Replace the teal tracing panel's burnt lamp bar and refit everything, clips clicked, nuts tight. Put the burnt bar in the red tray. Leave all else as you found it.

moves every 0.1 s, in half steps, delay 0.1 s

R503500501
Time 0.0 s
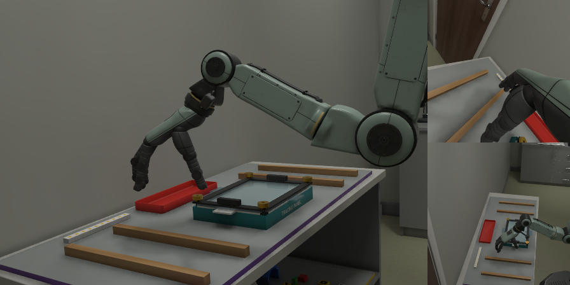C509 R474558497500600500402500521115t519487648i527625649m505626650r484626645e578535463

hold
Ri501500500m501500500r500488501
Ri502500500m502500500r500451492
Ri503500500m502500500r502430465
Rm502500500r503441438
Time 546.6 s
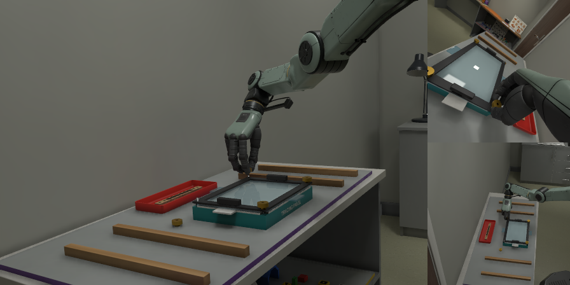C509 R521571590500600500436500423015t520539648i531573650m508573649r487552568e565495538

hold
R501504496
R503508495
R503508495
R503508495
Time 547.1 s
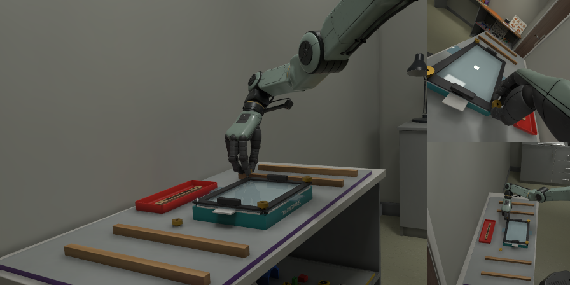C509 R521572590500600500436500423015t520539648i531573650m508573649r487552568e565495538

R501508496
R500508494
R500506494
hold
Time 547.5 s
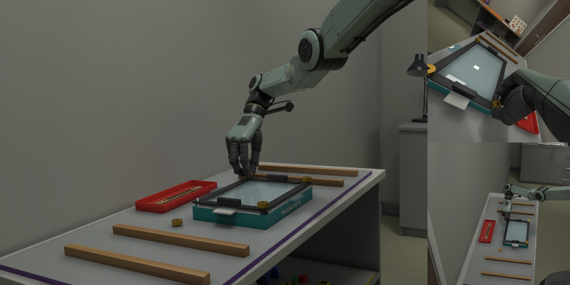C509 R521574591500600500436500423015t520539648i531573650m508573649r487552568e565493539

hold
R498502494500506500500
R498502494500512500500
R496502495502522499500
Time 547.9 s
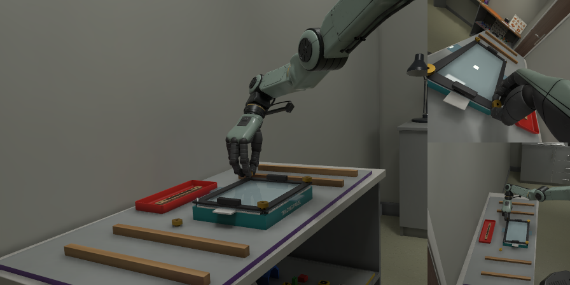C509 R521574591500600500435500424015t520539648i531573649m508573649r487552568e565494538

R496504495502530499500
R496502495500538500500
R496502495500544500500
R497502497500548500500
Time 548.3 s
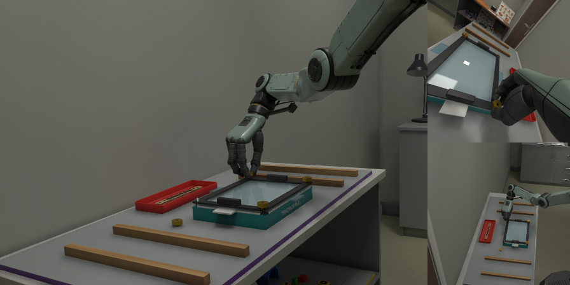C509 R521574590500600500420500440015t519538648i531573649m508573649r487552568e570507531

R497502497500554500500
R496502495500562500500
R496504495500568500500
R496504495500574500500
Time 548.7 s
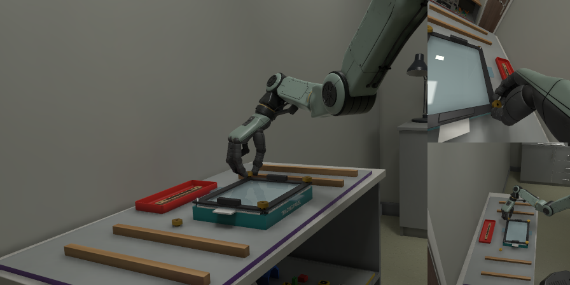C509 R521574590500600500403500477015t519538648i531572649m508573649r487552568e575520519

R494502495502576499500
R494502495502576499500t503516495i498492497
R494504495502574499500
R494502495502570499500
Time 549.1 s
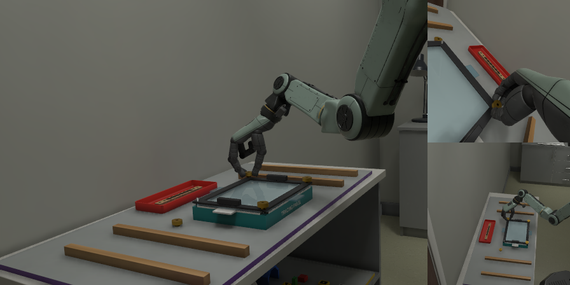C509 R521574590500600499406501533015t519538648i531572649m508573649r487552568e579532504

R495502497502568499500
R495502497500566500500
R494502495502566499500
R494502495502566499500
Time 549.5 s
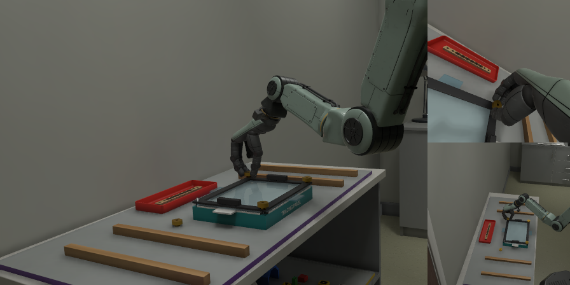C509 R521574590500600499435500576015t519538648i531572649m508573649r487552568e579537493

R495502497502564499500
R495502497499566498500
R493502498499566498500
R493502498499568498500
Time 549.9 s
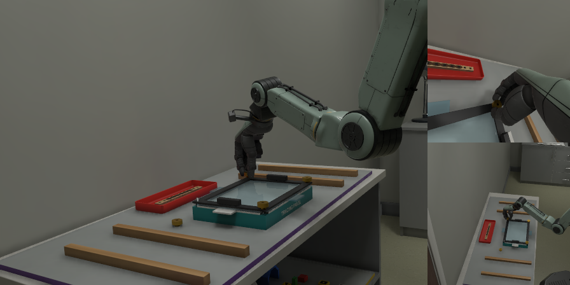C509 R521574590499600500479500598015t519539648i531572649m508573649r487552568e575538489

R495502497501570497500
R493502498501572497500
R493502498499576498500
R494502500499578498500
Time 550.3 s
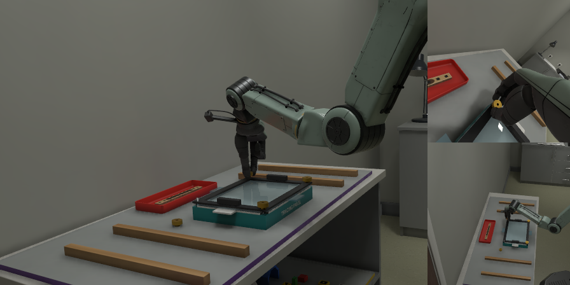C509 R521574590500600500531500595015t519539648i531572649m508573649r487552568e567535492

R496502499499578498500
R496502499499578498500
R496502499499574498500
R496502499498568501500
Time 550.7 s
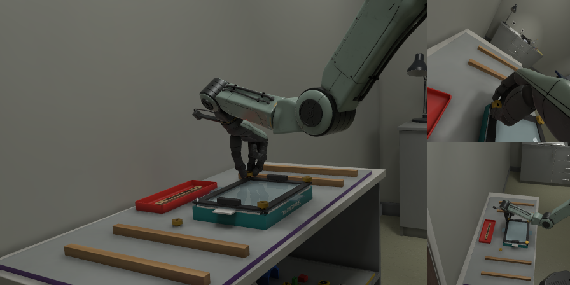C509 R521574590500600501579500561015t519539648i531572649m508573649r487552568e555525502

R496502499498552501500
R496500499497526499500t504515496
R496500499499508498500
hold
